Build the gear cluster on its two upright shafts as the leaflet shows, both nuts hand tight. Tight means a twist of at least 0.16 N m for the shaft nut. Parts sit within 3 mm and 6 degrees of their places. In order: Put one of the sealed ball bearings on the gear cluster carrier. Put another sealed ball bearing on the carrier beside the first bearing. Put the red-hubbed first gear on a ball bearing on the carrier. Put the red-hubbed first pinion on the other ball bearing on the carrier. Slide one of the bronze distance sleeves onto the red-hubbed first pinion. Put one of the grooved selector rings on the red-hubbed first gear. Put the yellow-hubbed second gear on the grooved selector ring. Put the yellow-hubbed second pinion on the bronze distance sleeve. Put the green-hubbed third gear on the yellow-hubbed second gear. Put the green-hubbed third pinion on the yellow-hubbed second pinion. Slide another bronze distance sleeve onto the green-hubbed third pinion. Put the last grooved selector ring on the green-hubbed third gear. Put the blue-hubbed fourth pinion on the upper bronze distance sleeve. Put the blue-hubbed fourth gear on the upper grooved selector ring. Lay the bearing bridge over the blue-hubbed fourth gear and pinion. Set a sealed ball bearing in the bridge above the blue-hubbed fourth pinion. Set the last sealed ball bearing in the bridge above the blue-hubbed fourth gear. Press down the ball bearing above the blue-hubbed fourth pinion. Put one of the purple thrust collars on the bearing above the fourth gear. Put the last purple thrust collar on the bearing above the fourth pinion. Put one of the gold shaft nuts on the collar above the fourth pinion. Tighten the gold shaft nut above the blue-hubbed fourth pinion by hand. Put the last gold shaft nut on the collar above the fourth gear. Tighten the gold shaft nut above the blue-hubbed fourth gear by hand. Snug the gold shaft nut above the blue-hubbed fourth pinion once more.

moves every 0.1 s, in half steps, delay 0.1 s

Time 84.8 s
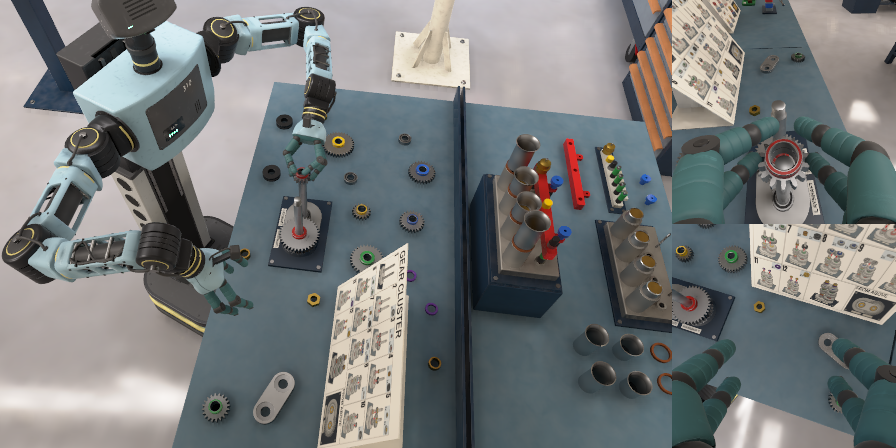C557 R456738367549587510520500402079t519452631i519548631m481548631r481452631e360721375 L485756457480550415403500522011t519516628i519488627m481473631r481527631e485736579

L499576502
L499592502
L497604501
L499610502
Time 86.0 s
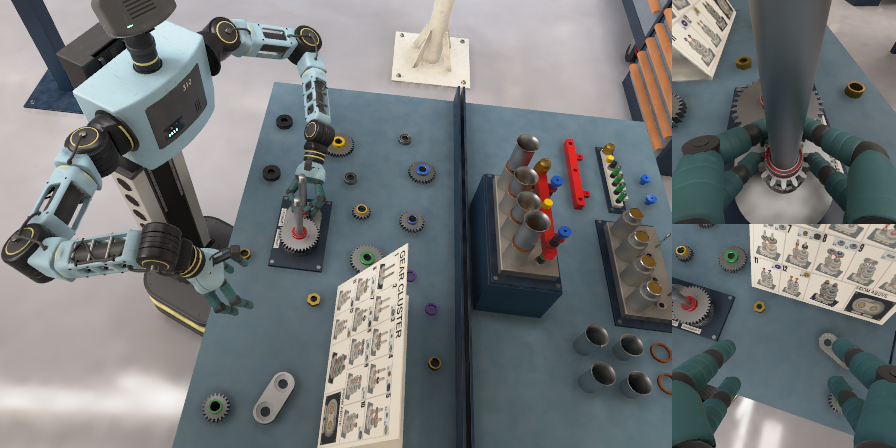C557 R456738367549587510520500402079t519452631i519548631m481548631r481452631e360720375 L485796457480550415403499522011t519516628i519488627m481473631r481527631e481751577

Lt500524504i500474505m500489501r500510501
Lt500532502i500463504m500477500r500523500
Lt500526500i500469501m500475499r500525499
Lm500483499r500517499
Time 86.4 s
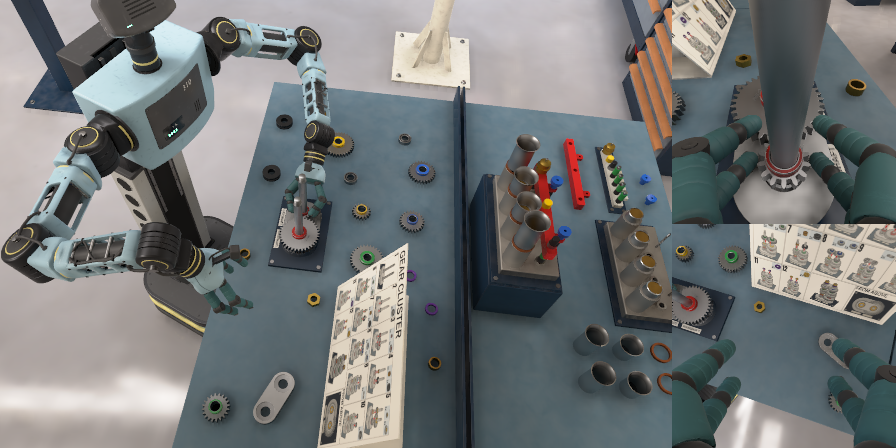C557 R456738367549587510520500402079t519452631i519548631m481548631r481452631e360720375 L485797457480550415403500522054t519537632i519468632m481464632r481535632e481751577

Li500491499m500493499r500507499
Lm500498500r500502500
hold
hold
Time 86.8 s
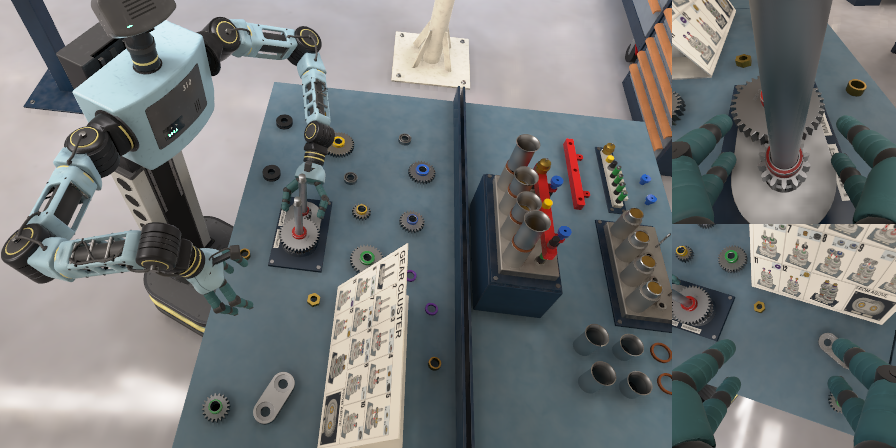C557 R456738367549587510520500402079t519452631i519548631m481548631r481452631e360720375 L485797457481550415402500522087t519551631i519449631m481448631r481552631e481751577

L500496511
L501494522
L502488545501502498500
L496482564
L472474579500506500500
